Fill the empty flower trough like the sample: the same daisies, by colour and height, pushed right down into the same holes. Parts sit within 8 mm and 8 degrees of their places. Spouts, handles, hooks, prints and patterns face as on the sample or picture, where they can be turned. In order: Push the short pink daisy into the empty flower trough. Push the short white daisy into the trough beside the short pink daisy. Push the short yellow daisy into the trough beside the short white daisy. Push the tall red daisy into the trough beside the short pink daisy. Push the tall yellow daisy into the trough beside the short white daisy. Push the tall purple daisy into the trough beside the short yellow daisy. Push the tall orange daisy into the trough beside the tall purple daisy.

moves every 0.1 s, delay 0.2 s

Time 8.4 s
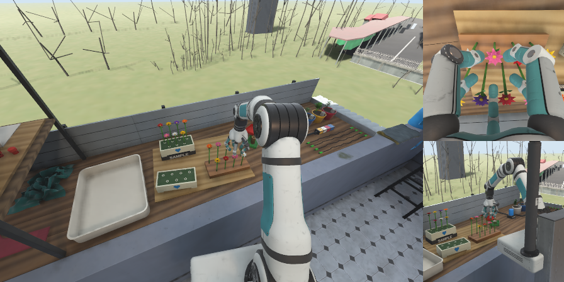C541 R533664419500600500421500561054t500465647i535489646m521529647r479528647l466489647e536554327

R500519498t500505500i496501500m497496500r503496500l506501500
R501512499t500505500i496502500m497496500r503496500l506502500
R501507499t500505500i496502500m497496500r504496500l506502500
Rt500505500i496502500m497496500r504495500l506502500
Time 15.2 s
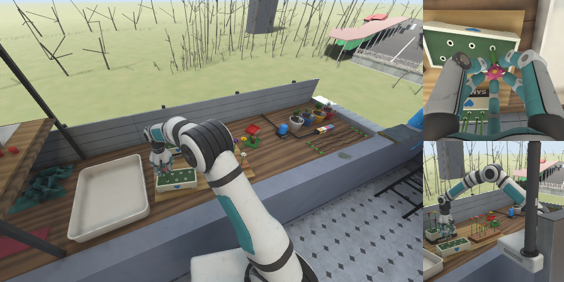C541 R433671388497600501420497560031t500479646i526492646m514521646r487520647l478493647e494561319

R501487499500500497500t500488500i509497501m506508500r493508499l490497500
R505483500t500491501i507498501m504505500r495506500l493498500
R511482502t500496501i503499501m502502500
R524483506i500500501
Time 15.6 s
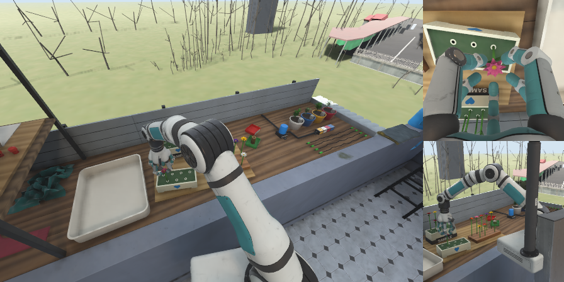C541 R434667388500600500420500560047t500469646i533490646m519526646r482525646l470490647e495561318

R535487510i498500500
R546493513i497501500
R552497515
R556499515
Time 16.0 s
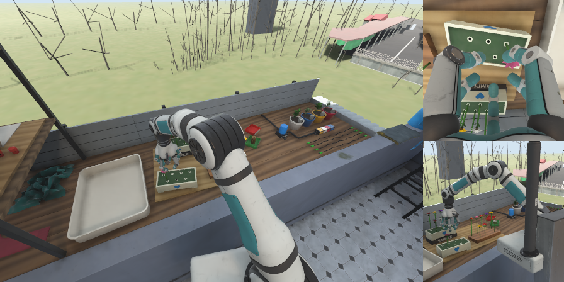C541 R445661391500600500420500560051t500467647i533489647m520527646r480527647l469490647e500556317

R556500514
R556500514
R556500514
R557500514
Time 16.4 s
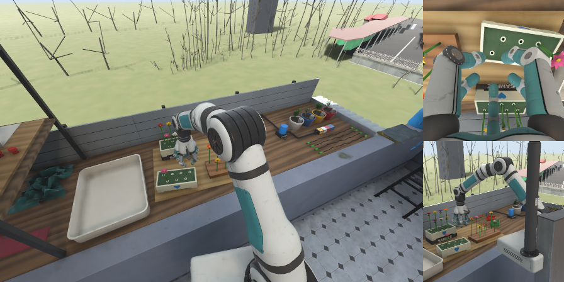C541 R467661398500600500420500560051t500467647i531490647m520527646r480527647l469490647e510552318

R557501513
R557501512
R557501511
R556501511
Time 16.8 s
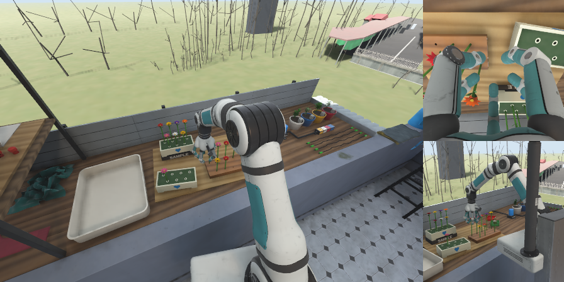C541 R491662404500600500420500560051t500467647i531490647m520527646r480527647l469490647e519550319

R556502511
R557503511500501500500
R557504511
R557505512
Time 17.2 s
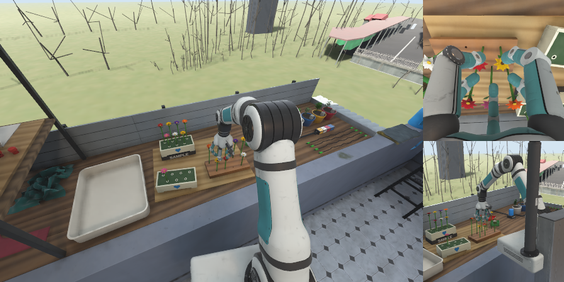C541 R515663409500600500420500560051t500467647i531490647m520527646r480527647l469490647e528549321

R555505513
R547507514
R537509515
R523511516
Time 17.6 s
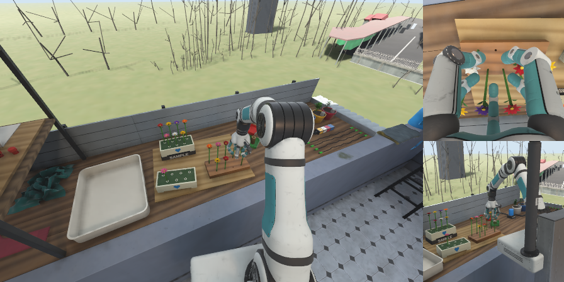C541 R538666415499600500421499561051t500467647i531490647m520527646r480527647l469490647e537552325

R510511515
R501509510
R497506505
R497503501
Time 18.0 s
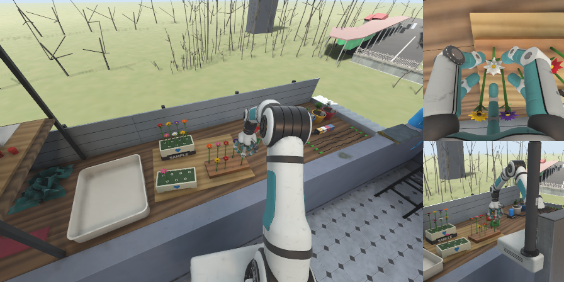C541 R546671421499600500421500561051t500467647i531490647m520527646r480527647l469490647e541558331

hold
hold
hold
R500504499t500502500i498501500m499499500r501498500l502501500
R500509499t500505500i495502500m497497500r503496500l505502500
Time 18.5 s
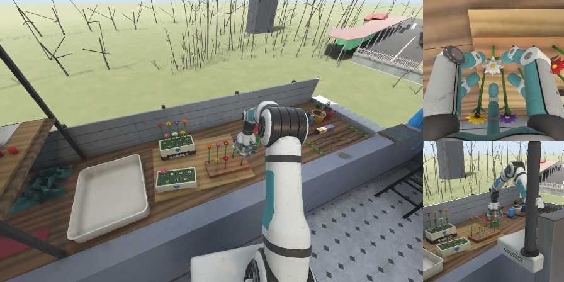C541 R545672422500600500421500561051t500467647i531490647m520527646r480527647l469490647e541560333

R501509499t500505500r503496500
R501506499t500505500i495501500m497497500r503496500l505501500
Rt500505500i495501500m498496500r503495500l505501500
Rt500505500i495501500m498496500r503496500l505501500
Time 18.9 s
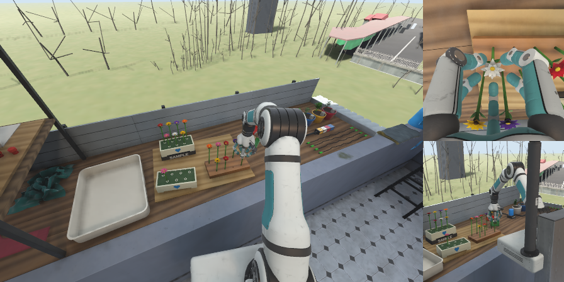C541 R545675422500600500421500561044t500471647i528491647m518525646r482524647l472491647e541561334

Rt500505500i495502500m498496500r503495500l505502500
Rt500501500i499500500m497496500r501499500l502501500
R501494499t500503499i496502498m498497499r503496498l504501498
R501487499t500506497i491503495m495493496r506492495l509503495
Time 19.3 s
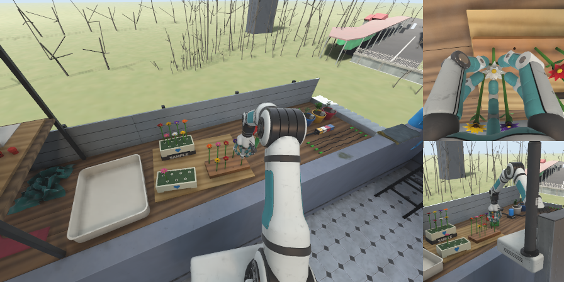C541 R545676422500600500421500561035t500476647i524492647m516522647r485521647l476492647e541561334

R501479499t500510495i487505493m493490493r508489493l513504493
R499474497500501500500i488504494l512504494
R491474492500503500500t500508496m493491495
R482477484500504500500r507491495
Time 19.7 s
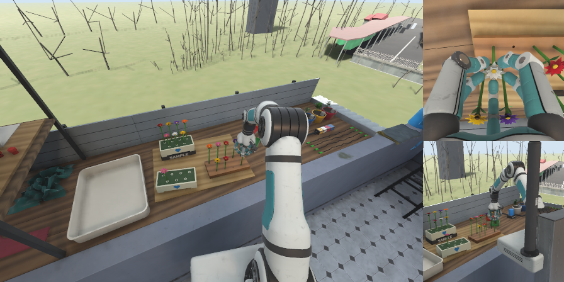C541 R545671422500600500421500561032t500477647i522493646m515520646r486519646l478493646e541559333

R471481476500505500500
R462484470500505500500
R456488468499505500500
R453491469499506500500i492502496m493491495
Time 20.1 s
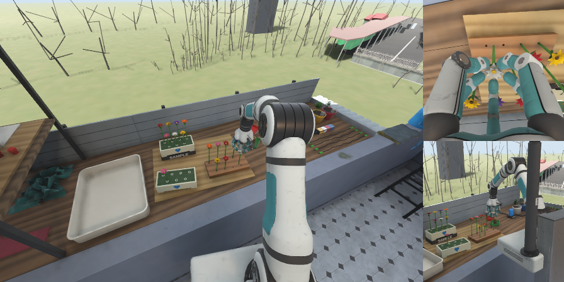C541 R538661417500600501424499565031t500477646i521493646m515520646r487518646l479493646e538552325

R451494474500506500500
R449495478500506500500
R447496481500507501500
R446497484500507501500
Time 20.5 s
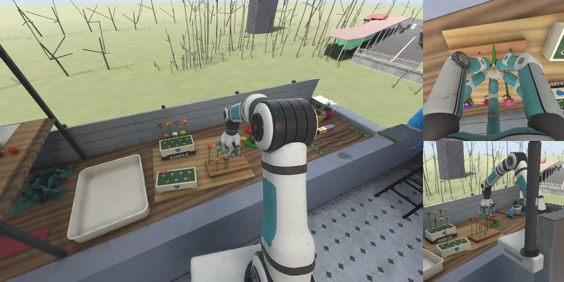C541 R518658405500600500430500571030t500477646i520493645m515520646r487518646l479493646e531545316

R446498487499506501500
R445498488499506501500
R445498489500506500500
R445498489500506500500
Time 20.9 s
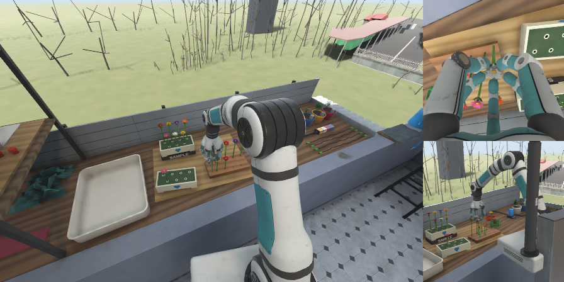C541 R495657398500600500437500578030t500477646i520493645m515520646r487518646l479493646e523545313

R445499490500505501500
R446500490500505501500
R448500491500504501500
R452500491500503501500
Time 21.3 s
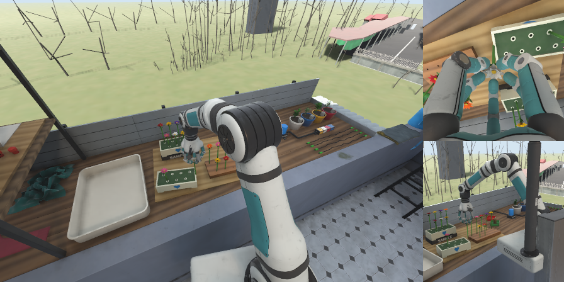C541 R471656394501600500444501583030t500477646i520493645m515520646r487518646l479493646e514547313

R463502492
R475502494t500508496m492491495r505493496l510503495
R487503496
R494504497
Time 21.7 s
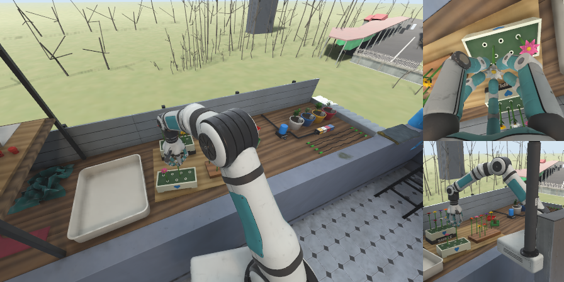C541 R450657390501600500448501585030t500477646i520493645m515520646r487518646l479493646e505552315

R499503498
hold
hold
hold
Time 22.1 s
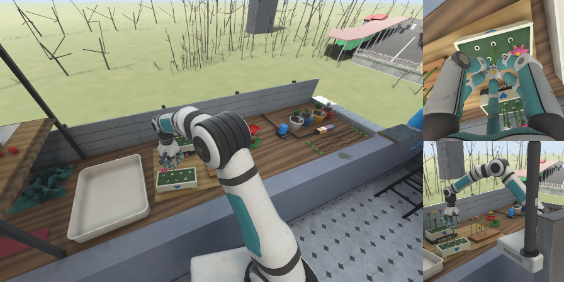C541 R446659389500600500448500585030t500478646i520493645m515520646r487518646l479493646e502554315

hold
hold
R502499500
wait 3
R501502498
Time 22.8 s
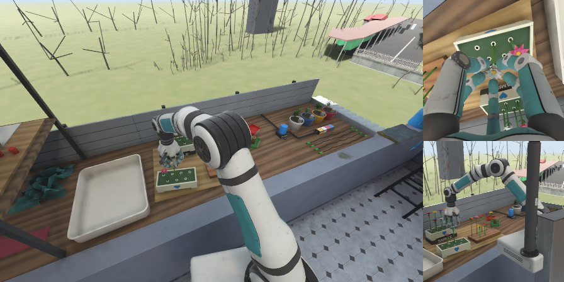C541 R446659389500600500448500585030t500478646i520493645m515520646r487518646l479493646e502554315

R501507498
R501510498
R502510499
R502506499i493502497m491491494
hold
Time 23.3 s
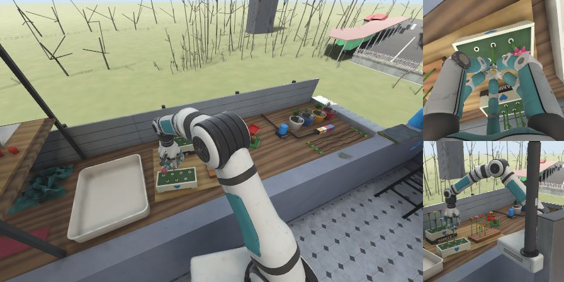C541 R446662389500600500448500585030t500478646i520493645m515520646r487518646l479493646e502554316

hold
R501507499
R502514499
R502518499
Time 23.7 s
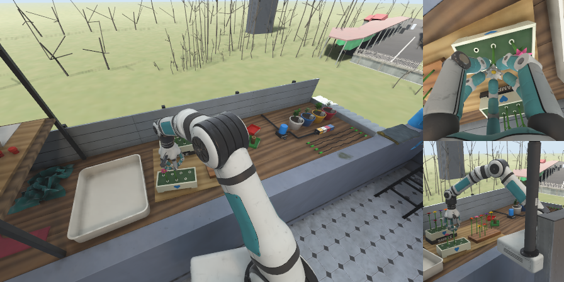C541 R446663389500600500448500585030t500478646i520494645m514520645r487518646l479493646e501555316

R502517499
R502515499
R502513498
Ri495501498m493491495r506493496
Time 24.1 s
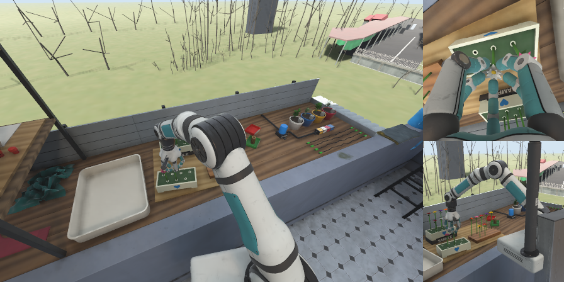C541 R446669390500600500448500585030t500478646i519494645m514520645r487518646l479493645e500557318

R501504499500501501500
hold
R502504499500500500500
Rt500506497i496500498m494493496r504495497l507502497
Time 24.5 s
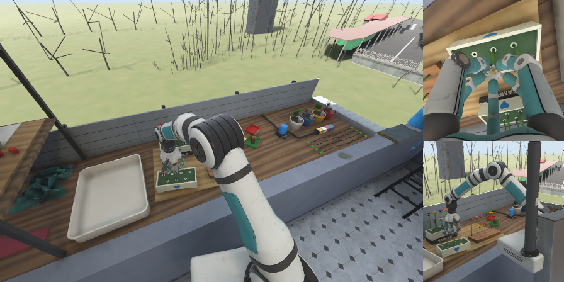C541 R446671390499600500448500586030t500478645i519494645m514520645r487518646l479493645e500557319

Rt500502499i499500499m498498499r501498499l502501499
R502503498t500499500i501500500m500501500r499500500l499500500
R502502498r500501500
Rt500499500i501500500m500501500r500501500
R501499499t500499500m501500500r500501500l499499500
R501496499t500497500i503499500m502502500r499502500l498499500
R501492498t500492500i509497500m505506500r495506500l493497500
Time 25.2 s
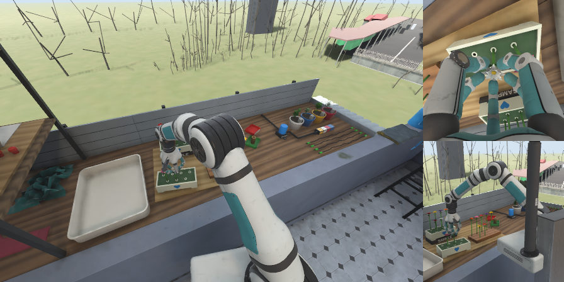C541 R446671389499600500448500586034t500476646i521494645m516522645r486519646l477493646e500557319

R501486498t500492500i511496500m505507500r495508500l491497500
R504483499500499500500t500494501i508497501m503505501r496506501l493498501
R509483501500498499500m501502501r498503501
R520485505500496500500m499499501
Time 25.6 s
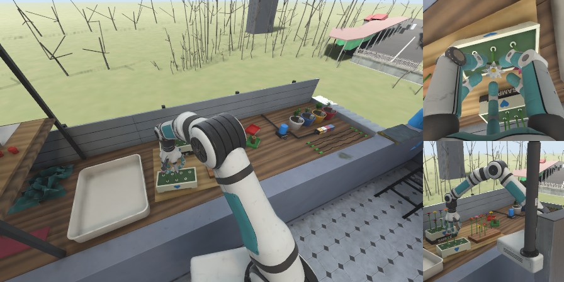C541 R446668389499600500448500586046t500469646i528491645m519526645r482524646l472491646e501556317

R531488507500494500500
R542491509500492500500
R548494511500491500500
R553496512500491500500
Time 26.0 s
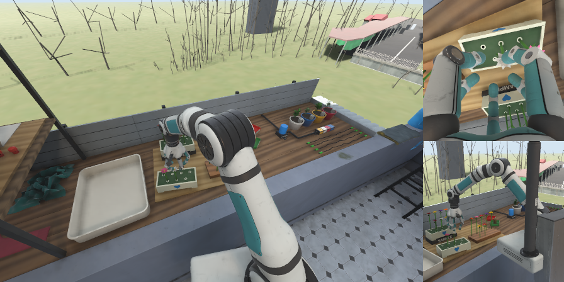C541 R454662391500600500444500583051t500467647i532490646m520527647r480527647l468490646e505553316

R555499513500491500500
R556500514500491500500
R555503514500491499500
R551505515501491499500
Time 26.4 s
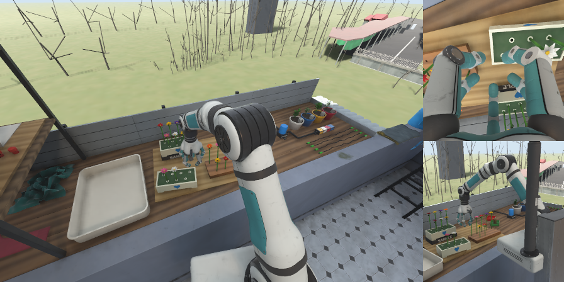C541 R475661397499600500433500574051t500467647i532490646m520527647r480527647l468490646e515549316

R546507515501492500500
R539510515500493500500
R532513515500494499500
R521515514
